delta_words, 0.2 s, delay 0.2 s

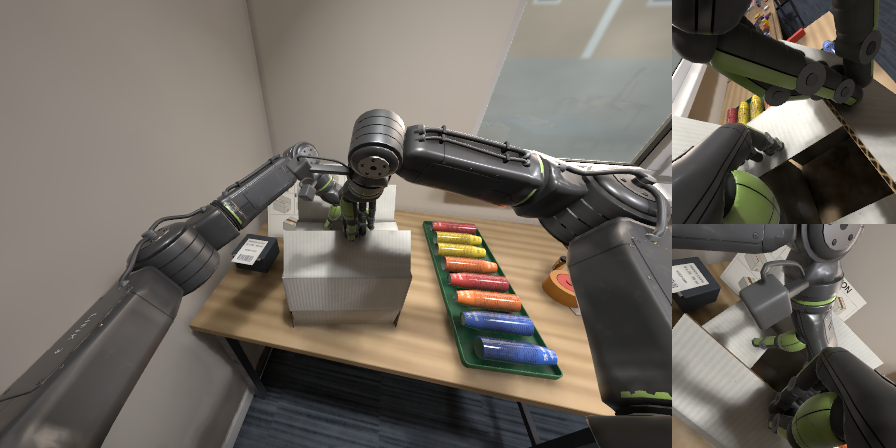R 31 303 358, 3 99 -14, -11 14 98, 0, tips 16 39 125, 21 50 125, 4 46 122, -12 49 121, -28 54 110. L 30 382 459, 1 100 -1, -100 1 -3, 96, tips 16 17 121, 21 -104 125, 5 -108 125, -13 -107 122, -28 -104 102. Base. Head -5 38. Camera 619, 0 61 79, 100 0 0

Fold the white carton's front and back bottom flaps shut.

R right 26 down 43 away 32 tipaway 5 ccw 5 tipleft 2t500506499i500498499m499504503r500501501l500499500 L right 1 down 3 away 2 tipaway 0 close 1t499499499i500499500m498503500r500500500l499500500 B500500500 E500500
